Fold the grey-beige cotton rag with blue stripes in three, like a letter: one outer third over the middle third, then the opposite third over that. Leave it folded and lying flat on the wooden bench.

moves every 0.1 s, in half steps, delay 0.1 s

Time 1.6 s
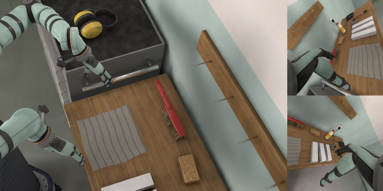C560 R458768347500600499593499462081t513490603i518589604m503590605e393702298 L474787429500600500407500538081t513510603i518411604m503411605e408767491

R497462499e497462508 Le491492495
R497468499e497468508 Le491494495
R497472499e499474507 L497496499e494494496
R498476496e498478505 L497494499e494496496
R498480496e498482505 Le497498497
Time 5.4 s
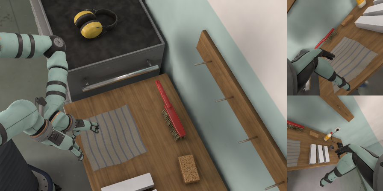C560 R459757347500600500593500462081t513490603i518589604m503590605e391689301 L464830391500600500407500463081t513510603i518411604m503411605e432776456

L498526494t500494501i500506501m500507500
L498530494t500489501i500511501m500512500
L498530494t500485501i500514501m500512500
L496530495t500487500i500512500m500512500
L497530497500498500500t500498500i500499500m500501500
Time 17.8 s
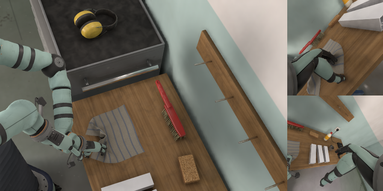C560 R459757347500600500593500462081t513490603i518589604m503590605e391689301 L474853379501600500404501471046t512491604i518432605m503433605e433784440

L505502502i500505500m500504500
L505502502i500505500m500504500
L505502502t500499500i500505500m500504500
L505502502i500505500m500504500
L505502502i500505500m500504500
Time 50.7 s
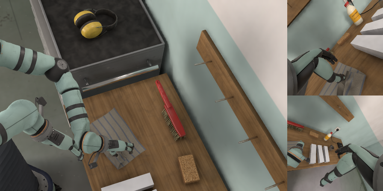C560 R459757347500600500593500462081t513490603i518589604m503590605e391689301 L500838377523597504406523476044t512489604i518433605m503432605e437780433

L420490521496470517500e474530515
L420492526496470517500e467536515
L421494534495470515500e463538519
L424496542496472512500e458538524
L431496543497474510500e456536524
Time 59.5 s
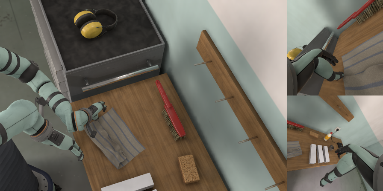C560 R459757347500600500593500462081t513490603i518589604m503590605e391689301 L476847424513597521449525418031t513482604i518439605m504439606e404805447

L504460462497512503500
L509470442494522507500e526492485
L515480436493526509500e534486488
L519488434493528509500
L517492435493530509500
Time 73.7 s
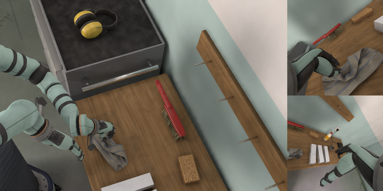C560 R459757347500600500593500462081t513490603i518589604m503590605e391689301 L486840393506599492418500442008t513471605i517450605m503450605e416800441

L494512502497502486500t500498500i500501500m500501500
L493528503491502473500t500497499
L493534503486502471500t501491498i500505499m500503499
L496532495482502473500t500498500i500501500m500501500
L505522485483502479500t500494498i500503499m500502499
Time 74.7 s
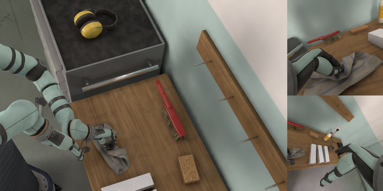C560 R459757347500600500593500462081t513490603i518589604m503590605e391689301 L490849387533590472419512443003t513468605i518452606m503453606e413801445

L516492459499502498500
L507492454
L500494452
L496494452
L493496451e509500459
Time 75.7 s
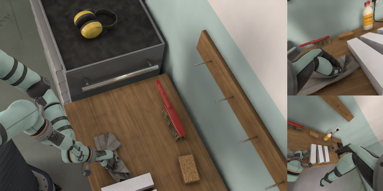C560 R459757347500600500593500462081t513490603i518589604m503590605e391689301 L492847363533590472419512443003t513468605i518452606m503453606e418801425

L482460535518498517500
L486478555522498523500
L489488563524498527500e503496514
L489490565524498527500e505496513
L489490565524498527500e503498507
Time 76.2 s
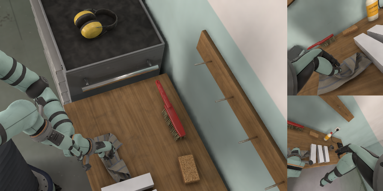C560 R459757347500600500593500462081t513490603i518589604m503590605e391689301 L488839374517598487418507444003t513468605i518452606m503453606e417801427

L489492563523498525500e502500504
L490492556522498521500e501498502
L490494545518498518500e502498499
L493494526511498511500
hold
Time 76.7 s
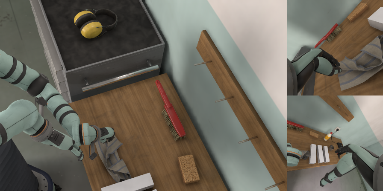C560 R459757347500600500593500462081t513490603i518589604m503590605e391689301 L485838390496600507418500443003t513468605i518452606m503453606e417801429

hold
hold
L509502501497514499500t500505500i500496500m500495500
L523508504495528498500t500510500i500490500m500490500
L528510506492532497500t500515500i500485500m500486500
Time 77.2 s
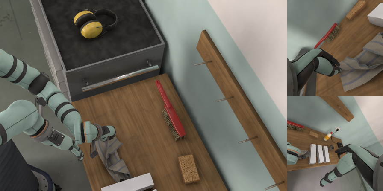C560 R459757347500600500593500462081t513490603i518589604m503590605e391689301 L487839391495600507414500449007t513471605i518451606m503451606e417801430

L528510506492532497500t500517500i500484500m500484500
L528508506492532497500
L527510504492532497500m500493499
L525514503494530496500
L521516504495524498500
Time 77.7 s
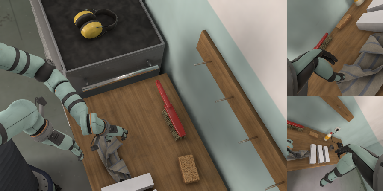C560 R459757347500600500593500462081t513490603i518589604m503590605e391689301 L495843392499600502403500476043t513489605i518433606m503433605e422795441

L512520502496514500500
L504524500
L500524500e505498496
L502520499499500498500
L504514500
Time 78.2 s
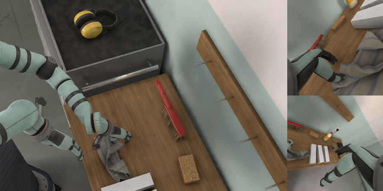C560 R459757347500600500593500462081t513490603i518589604m503590605e391689301 L498850393500600500401500485044t513489605i518433606m503432605e424793443

L507510501
L506508500
L504506500
hold
L500502500t501498500
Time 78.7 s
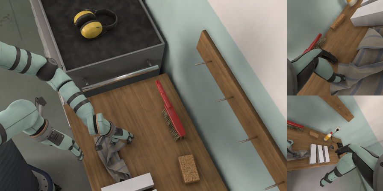C560 R458757347500600500593500462081t513490603i518589604m503590605e391689301 L500852393500600500401500485046t512491605i518433606m503432605e425792441

hold
Lt501497499
Lt501496500i500503500m500503501
L494502500t501494500i500505499m500505500
L491502499i500505499m500505500
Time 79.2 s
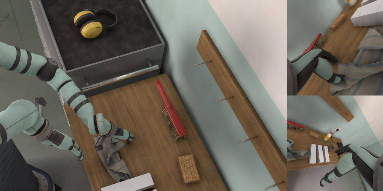C560 R459757347500600500593500462081t513490603i518589604m503590605e391689301 L501852393500600500401500485044t512490604i518434606m503434606e425792441

L491502499t500495500i500505500m500506500
L491502499t500495500i500504500m500505500
L491502499t500496500i500504500m500505500
L491502499t501496500i500505500m500505500
L491502499t501496500m500505500
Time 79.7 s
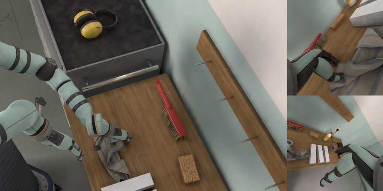C560 R459757347500600500593500462081t513490603i518589604m503590605e391689301 L499852393500600500401500485030t512484604i517441605m503442605e424793442

L491502499t500496500i500504500m500505500
L490502497i500505500m500505500
L488502498t500497501i500505500m500505500
L489502500t501497501i500505500m500505500
L491502499t501497501i500505500m500506500
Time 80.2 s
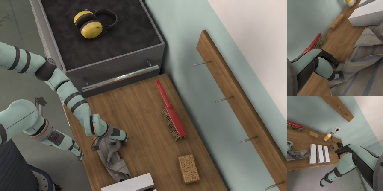C560 R459757347500600500593500462081t513490603i518589604m503590605e391689301 L497852392500600500401500485016t512478604i517448605m503450606e423794442

L491502499t500496500i500505500m500506500
L491502499t500496500i500505500m500506500
L491502499t500496500i500506500m500506499
L491502499t500496500i500506499m500506499
L491502499t500496500i500507498m500505499
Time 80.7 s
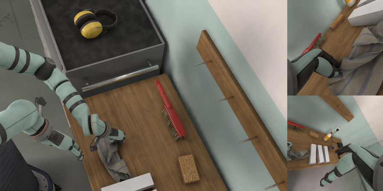C560 R459757347500600500593500462081t513490603i518589604m503590605e391689301 L496852392500600500401500485002t512471604i518455606m503458605e422794443

Lt500496500m500503500
Lt500496500i500503499
Lt500496500
Lt500495500
L498500501t500494500
L495486504501500497500t500493499
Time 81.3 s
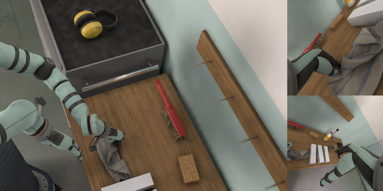C560 R458757347500600500593500462081t513490603i518589604m503590605e391689301 L495852392500600500401500485000t513468605i518460605m503461606e422794443

L493470505502500495500t500491499i500499501
L491460506501500493500t501492497i499502499m501503498
L491462506500500494500t502485494i499509496m501505497
L493476505t503476490i498515493m501508496
Lt501497499i500499500m500497500
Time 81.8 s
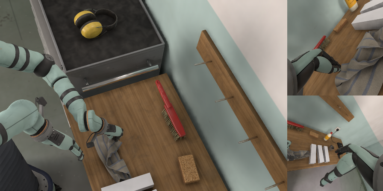C560 R459757347500600500593500462081t513490603i518589604m503590605e391689301 L494845394505600500401505485000t512465605i518460605m504462605e421794447

Lt501499500
hold
Lt501493498i499505499m500501499
Lt501496498i499503499m500501499
Lt501497499
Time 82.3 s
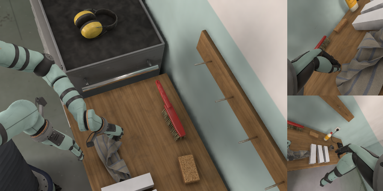C560 R459757347500600500593500462081t513490603i518589604m503590605e391689301 L494845394505600500401505485000t512464605i518457606m504459605e420794448

Li500503499
Lt501496499
Li500503499
hold
Lt500497499
hold
Li500502499
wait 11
Lt500497498
hold
Lt500496498i499503499
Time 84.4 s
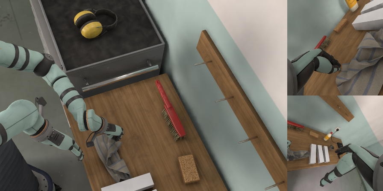C560 R459757347500600500593500462081t513490603i518589604m503590605e391689301 L494845394505600500401505485000t512464605i519457605m504459605e420794448

L499496498500498500500
L507496497500492504500t500504500i500496501m500494501
L516496496499484509500t500516501i501488501m500484501
L517498495498482512500t501521501i501481501m500481501
L516500496497484510500t500519500i500482500m500482500
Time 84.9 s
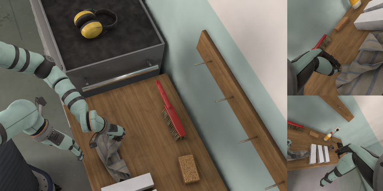C560 R459757347500600500593500462081t513490603i518589604m503590605e391689301 L496845394501600500402501479003t512468604i518453606m503453605e422794444

L508502499500490504500i499488499
L500506500t500504500
L497508499
L497510499e506496498
L497514499
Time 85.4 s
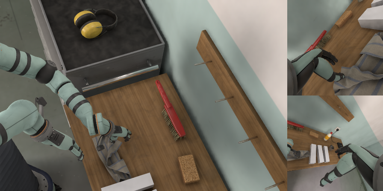C560 R459757347500600500593500462081t513490603i518589604m503590605e391689301 L498847393496600499404496471039t512486605i518435606m503435605e424794439

L497516499
L497514499
L497510499
L497508499
L497506499
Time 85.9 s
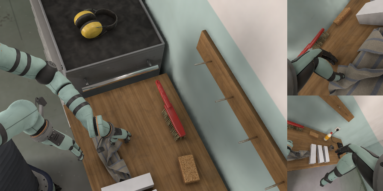C560 R459757347500600500593500462081t513490603i518589604m503590605e391689301 L498852393496600499404496471039t512486605i518435605m503435605e424794439

hold
Lt501500499
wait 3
Lm500499500
L496502500t500497500i500503500m500503500
Lt500496500i500505500m500505500
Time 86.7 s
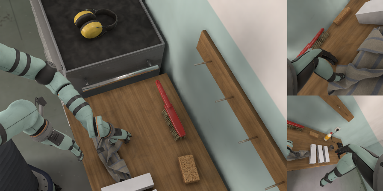C560 R459757347500600500593500462081t513490603i518589604m503590605e391689301 L498852393497600499404497471039t513486604i518435605m503435605e424794438

L493502499
L488502498t500496500i500505500m500505500
L488502496t500496500i500505500m500505500
L488502498i500506500m500505500
L488502498t500497501m500505500
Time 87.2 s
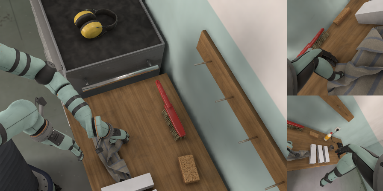C560 R459757347500600500593500462081t513490603i518589604m503590605e391689301 L497852393497600499404497471029t513481604i518437606m503442605e423795439

L490502496i500507500m500505500
L490502496t500497500i500507499m500505500
L488502498t500496500i500507500m500505500
L488502498t500496500i500506500m500505500
L490502497i500505500m500505500
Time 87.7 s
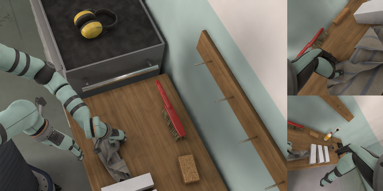C560 R459757347500600500593500462081t513490603i518589604m503590605e391689301 L495852392497600499404497471014t513475604i518445606m503450605e423795439

L490502496t499497500i500507499m500505500
L488502496t499496500i500508499m500505500
L490502497i500506500m500506500
L493502499t500497501i500505500m500506500
Lt500496500i500506499m500506499
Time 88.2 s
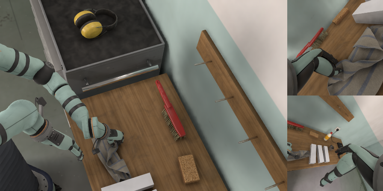C560 R459757347500600500593500462081t513490603i518589604m503590605e391689301 L494852392497600499404497471003t513470604i518452606m503456606e422796439

Lt500495500i499507499
Lt500498500i499508499
Lt500492498m501505498
Lt501482494i498513495m501508496
Lt503474489i498518492m501511494
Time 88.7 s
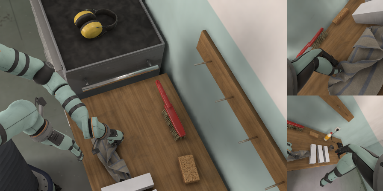C560 R459757347500600500593500462081t513490603i518589604m503590605e391689301 L494852392497600499404497471000t513469605i518454606m503459607e422796439

Lt503473487i498519491
Lt503473487m501512493
L496500500
L495484504501502497500
L494464511502504495500
L484450515503506490500
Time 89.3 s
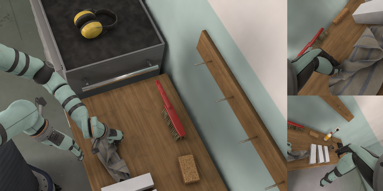C560 R459757347500600500593500462081t513490603i518589604m503590605e391689301 L494851392497600499404497472000t514468605i517457606m504459607e421796440

L474446515504508483500e483498544
L460452514505512476500e473500552
L449464512505514474500e463504552
L441486504506516472500e456506546
L439506499506516472500e457508537
